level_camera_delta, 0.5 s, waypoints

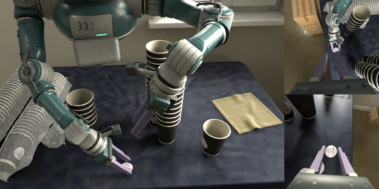R -56 678 465, 57 82 7, 12 0 -99, 41. L -18 440 422, -44 89 6, 4 -4 100, 28. Camera 1433, 0 63 78, 100 1 0

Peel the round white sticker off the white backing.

R500502501500500501497 L500500500500500500500
